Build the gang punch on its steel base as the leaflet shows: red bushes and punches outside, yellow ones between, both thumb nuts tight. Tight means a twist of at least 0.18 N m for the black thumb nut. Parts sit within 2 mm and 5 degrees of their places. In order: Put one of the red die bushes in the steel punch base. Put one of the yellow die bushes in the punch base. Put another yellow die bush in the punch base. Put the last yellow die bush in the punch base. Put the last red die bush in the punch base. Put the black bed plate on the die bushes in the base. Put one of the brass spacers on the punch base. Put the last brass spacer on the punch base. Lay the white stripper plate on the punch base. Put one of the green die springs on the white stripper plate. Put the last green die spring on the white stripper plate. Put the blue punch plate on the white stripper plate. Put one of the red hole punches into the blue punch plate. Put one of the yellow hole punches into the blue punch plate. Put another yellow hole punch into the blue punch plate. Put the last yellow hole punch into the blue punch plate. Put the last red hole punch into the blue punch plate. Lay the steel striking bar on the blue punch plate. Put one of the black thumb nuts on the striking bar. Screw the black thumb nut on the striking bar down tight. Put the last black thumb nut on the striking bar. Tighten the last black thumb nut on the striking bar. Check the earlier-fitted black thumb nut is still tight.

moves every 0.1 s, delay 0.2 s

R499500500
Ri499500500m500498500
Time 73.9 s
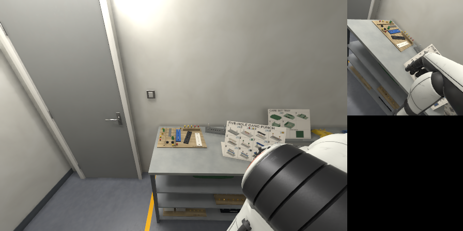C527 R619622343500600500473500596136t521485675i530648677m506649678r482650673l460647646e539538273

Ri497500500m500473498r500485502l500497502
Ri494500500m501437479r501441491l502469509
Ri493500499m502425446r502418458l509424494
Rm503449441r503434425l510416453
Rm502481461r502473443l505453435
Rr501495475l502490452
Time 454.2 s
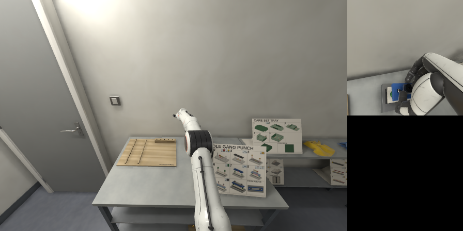C528 R540662468500600500574500568015t525541655i524592657m509562605r486557594l469556585e524577341

R500499499
hold
R499499500
R493499506
R487499511500499500500
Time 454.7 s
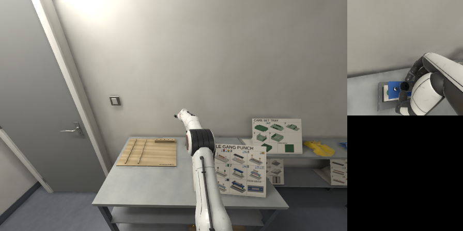C528 R542662467500600500574500567015t525541655i524593657m509562605r486557594l469556585e525574339

R483499504
R483499493
R495497490
R509498492
R516500494
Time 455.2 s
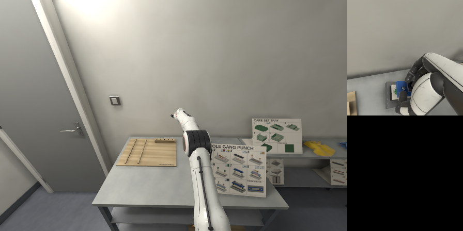C528 R534662468500600500573500568015t525541655i524593657m509562605r486557594l469556585e523577341

R516500491
R516499486
R516500480i498503501
R511501480
R507501485
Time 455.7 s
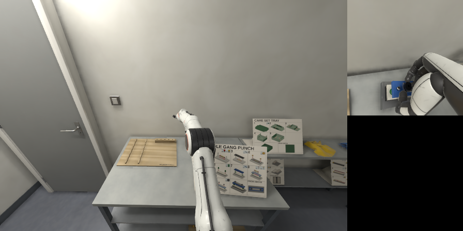C528 R540662464501600500573500569016t525541655i524595657m509562605r486557594l469556585e525572337

R516500503i500498499
R525500519i500498499
R514501519
R495500510i500499500
R484498505t501500500
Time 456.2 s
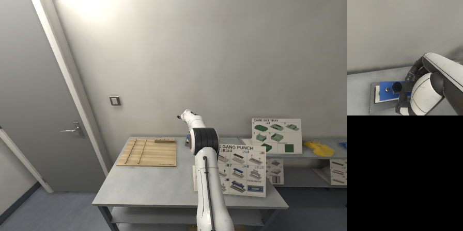C528 R549662465500600499573500568015t525541655i524593656m509562605r486557594l469556585e528572337

R483499506
R486499511t506500500
R491499515t507503499
R495499516t507505499
R496500514t505507499
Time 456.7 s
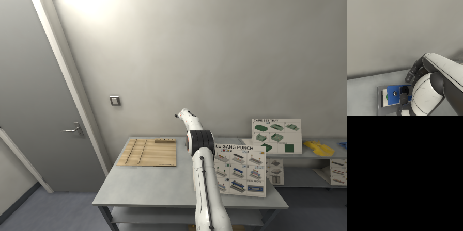C527 R542662470500600500573500568020t521536655i524593657m509562605r486557594l469556585e526577341

R493499500t501503500
R490497486t498500500
R498496480t497499500
R509498482t498499500
R510500489t499499500
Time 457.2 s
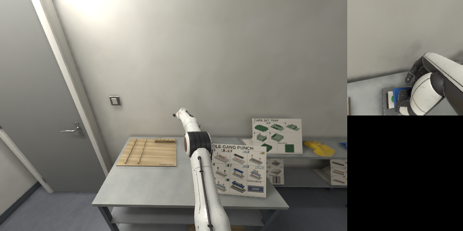C528 R539662470500600500573500568014t526542654i524593657m509562605r486557594l469556585e524580343

hold
hold
hold
R500499499501488503500
R500500499501476506500
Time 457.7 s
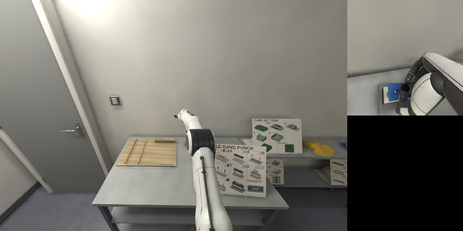C528 R542662467500600500573500568015t524541654i524593657m509562605r486557594l469556585e526574339

R503499498502474507500
R502499499502475507500
R502498499502477507500
R502497500503479506500
R502498500503480506500
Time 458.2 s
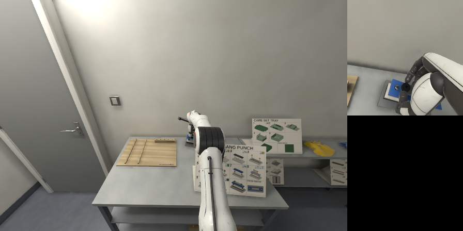C528 R541663467491600499539505592015t524541654i524593657m509562605r486557594l469556585e532569335

R501498499502480507500
R501499500502479507500
R501499500502478507500
R501499500502475508500
R500498500502475508500
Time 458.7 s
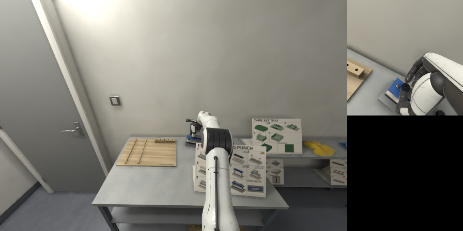C528 R541663467482598496500504600015t524541654i524593657m509562605r486557594l469556585e540571337

R501498499502485506500
hold
hold
hold
hold
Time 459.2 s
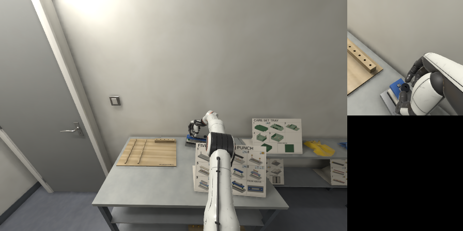C528 R541662467476597493472500596015t524540655i524593657m509562605r486557594l469556585e547581342

R499499499t500501500
Rt500505500i501495500
Rt500505500
Ri500495500
Rt500497500i500495500
Rt500498500i500499500
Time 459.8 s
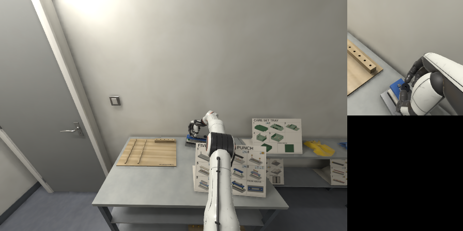C528 R541663467475597493473500596010t524544655i525589657m509562605r486557594l469556585e547581342

Rt501507497i501493496m500500498r500500498l501500498
Rt502515494i503487493m500499495r500500496l501501496
Rt501511496i502490495r500500496
Ri502489496m500500495r500500496l501501496
Rt501512496i502487495m500500495r500500496l501501497
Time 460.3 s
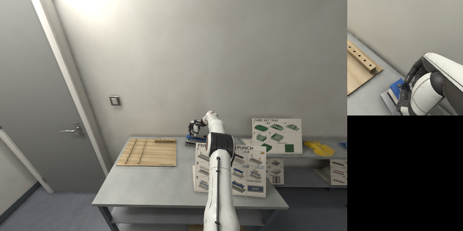C528 R541663467475597493473500596008t524545654i525586656m509562603r486557592l470556583e547581342

Rt501514495i502485493m500500496r500500496l501501497
Rt502515494i503484492m500500496r500501496l500500497
Rt502517493i503483491m500500496r499501496l500500497
Rt502519492i504481490m500500496r499501496l500501497
Rm500501497r499501496l500501497
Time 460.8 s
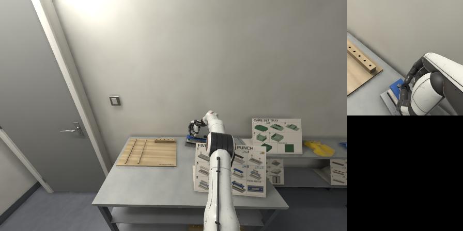C528 R541662467475597493473500596007t524545654i525585657m509561595r486558585l470558577e547581342

Rm500501497l500501497
R499499499500501500500i502481489m500502498r500502498l500501498
R499499499500506500500
R499499498500511500500
R499499498500514499500
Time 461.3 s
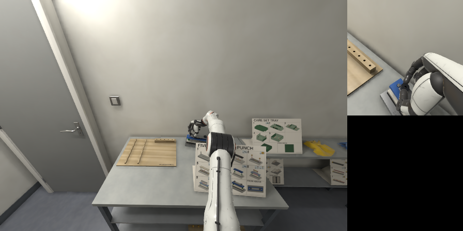C528 R541662467475597493473500596007t525546654i528585657m509563589r486559580l469559573e547581342

R499499498500516499500
R499499498500517499500
R499500498500517499500
R499499498500515499500
R499499498500512499500
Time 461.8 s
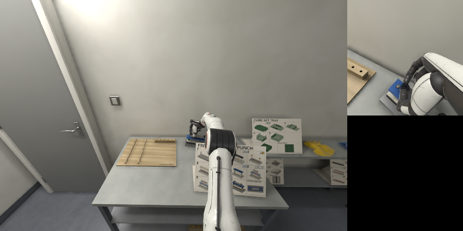C528 R541662467474597500500500600008t524546654i527585657m509564589r486560580l469560572e543572336

R499499499500507499500
R499499499
hold
hold
R500500498499506500500
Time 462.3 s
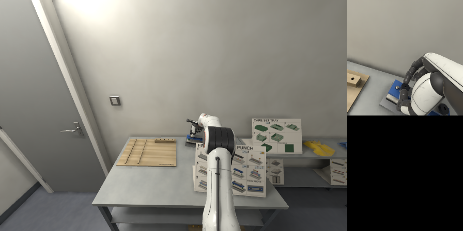C528 R541662467475597505518500598008t524546654i527585657m509564589r486560580l469560572e540568334

R500500498499513500500t504518492r499501499
R499500498500517500500
R499500497500518499500
R499500497500516499500
R499500498500514499500
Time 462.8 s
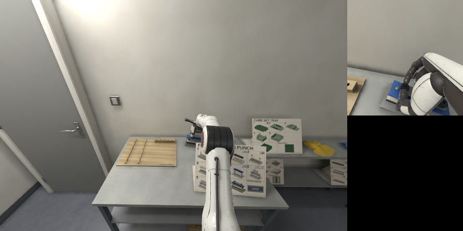C528 R541662467475597508533500594008t525545654i527585657m509564589r485561579l469560572e538566332

R499499499499509499500
hold
hold
hold
R499500498500506500500
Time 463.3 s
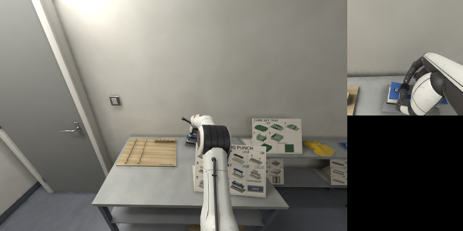C528 R541662467478597513552500586008t526546654i527585657m509564589r485561579l469560572e534564331

R499500498500512500500
R499500498500516500500
R499500498500518500500
R499500498500517499500
R499500498499515499500
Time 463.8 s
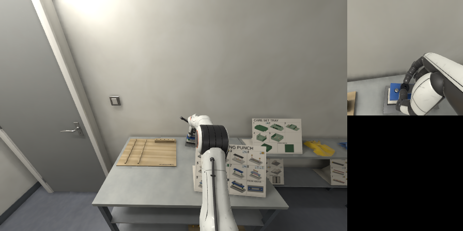C528 R541662467480597516564500577008t526546654i527585657m509564589r485561579l469560572e532564331

R499499499499509500500
R499499499500503500500
hold
hold
Rt502514494i501485492
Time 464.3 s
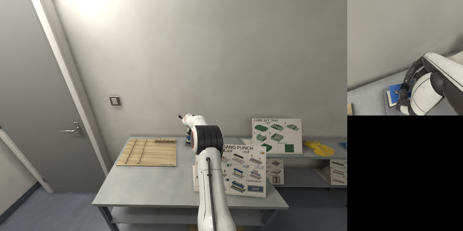C528 R541662467484597520579500562008t526546654i527585657m509564589r485561579l469560572e529565332

Rt501505498i500495498
Rt500499500i501500500
Rt500499500i501501500
Rt500498500i500502500
Rt500498500i500502500
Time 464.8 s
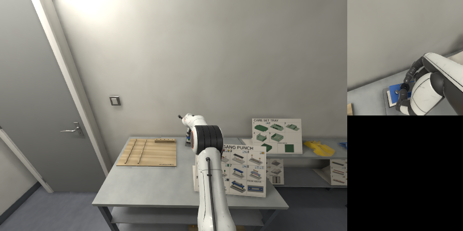C528 R541662467484597520579500562009t526545654i527586657m509564589r485561579l469560572e529565332

Rt499494500i499507500m500499502r500499502l500499502
Rt499495500i498507499m500499508r501496504
Rt499498500i498506499m500497510r500499507l501497507
Ri497502499m500499510r500499505l502496506
Ri498499500m500500507r500499503l501498507
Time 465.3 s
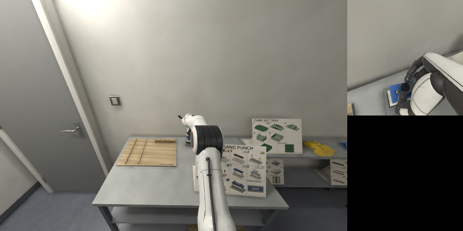C528 R541662467484597520579500562018t525539654i526594656m509562595r486558582l468558574e529565332

Ri500498500m500501505r500501505l501500505
Rr500501505
Rr500501504l501500502
Rr500500502
R500499499500498500500r500499502l500500501
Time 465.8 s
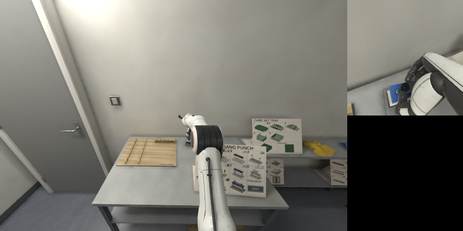C528 R541663467484597520579500562017t525539654i525594656m509562605r486558591l470556584e529565332

R501500499500489500500
R501500499500480500500
R501499500500478500500i499500501
R501499500500479501500i499501501
R501499500500480501500
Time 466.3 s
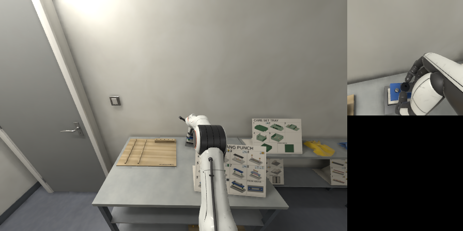C528 R541663467481597516565500576017t525539654i525593656m509562605r486557593l469556585e531564331

R502497500501481501500
R501497500501482501500
R501498500501482501500
R500499500500480501500
R500498501500481501500
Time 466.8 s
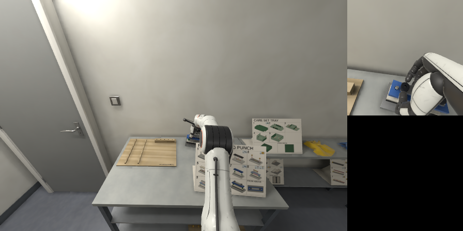C528 R541663466477597508533500594017t525539654i524594656m509562605r486557593l469556585e537565332

R500497500501489502500
R500498499501497502500
hold
hold
Rt500503500i501497500
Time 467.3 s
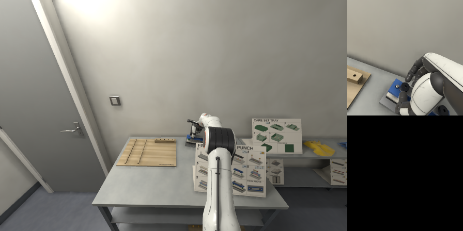C528 R541663467475597503512500599017t525539654i524594656m509562605r486557593l469556585e541569334

Rt500505500i501495500
Ri501495500
Ri500495500
Rt500502500i500495500
Rt500497500i500499500
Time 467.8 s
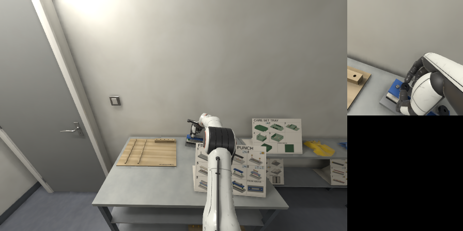C528 R541663467475597503512500599010t525544654i525589657m509562605r486557593l469556585e541569334

Rt500505497i501493496m500500498r500500498l501500498
Rt501513494i502486492m500499495r500500496l501500496
Rt502518492i504482490r500500496
Rt502516493m500500495r500500496l501501496
Rt502518493i503481490m500500495r500500496l501501496
Rm500500496r500501496
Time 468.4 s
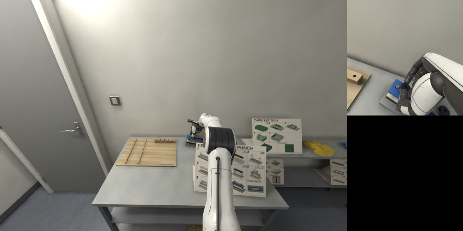C528 R541663467475597503512500599007t524546653i525586656m509561601r486557590l470556581e541569334

Rm500500496r500501496l500501497
Rm500500496r500501496l500501497
Ri504480490m500500496r499501496l500501497
R500499499500501500500m500501497l500501497
R500499499500506500500m500502498r499502498
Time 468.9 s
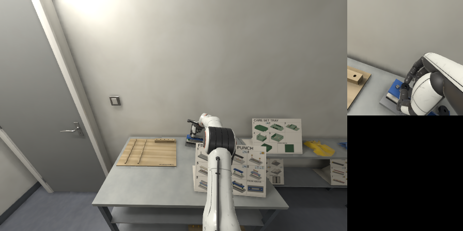C528 R541663467475597503512500599006t524546654i525586656m509561593r486558583l470558576e541569334

R500499498500511500500
R499499497500515499500
R500500497499517499500m500501499r500502499l500501499
R500500498499517499500
R500500498500517499500
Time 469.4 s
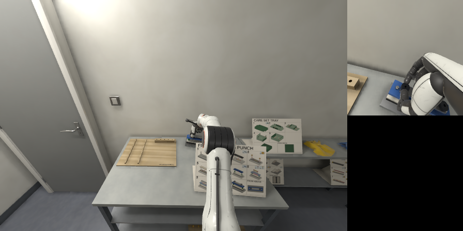C528 R541663467475597507527500596007t523546654i526586657m509563590r486560580l469559573e538566332

R500500497500515499500
R500500497499512499500
R501500498499508499500t506517493i503480488
hold
R502500497499501500500
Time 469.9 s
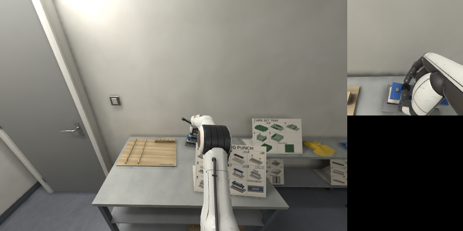C528 R541662467478597514552499585008t521546654i526587658m509564589r486561579l469560572e534564330

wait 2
Rt505512495i503486492
Rt502504499i501496498
Rt500499500i500501500
Rt499498500i499501500
Rt499498500i499502500
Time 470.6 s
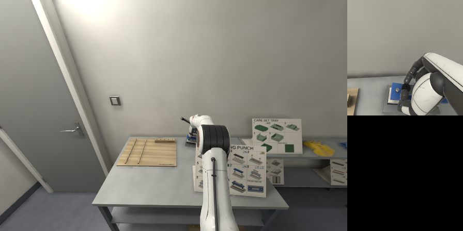C528 R541662467479597514554499584008t522546654i525587658m509564589r486561579l469560572e534564330

Rt500498500i500502500
Rt500494500i499507499m500499503r500499502l500499502
Rt501495500i499505499m500499508r500496505l501498505
Rt502498500m500499508r500495506l502496506
Rt502500501m500500509r500498508l501499505
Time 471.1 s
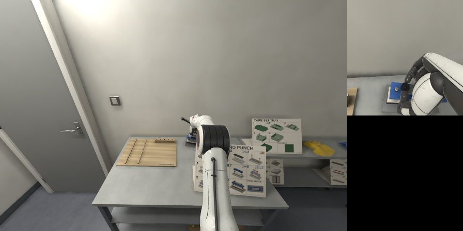C528 R541663467479597514555500584017t521540654i524593657m509563591r486560581l468559573e534564331

Rm499499508r500500506l500500505
Rr500500503l500500504
Rm500500503r500500503
Rr500500503l501500502
Rm500500501l501500502
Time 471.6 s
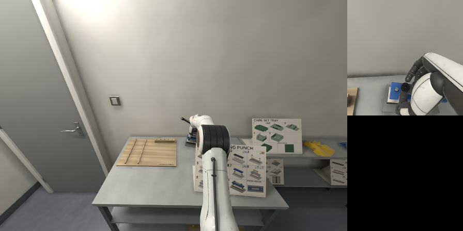C528 R541663467479597514555500584017t524539655i524595657m509562604r486557590l469556582e534564331

Rt501503500i501496500r500500502l501499502
Rt501505500i501494500
R499499498i501494500
Ri500494500
Rt500497499i500499499
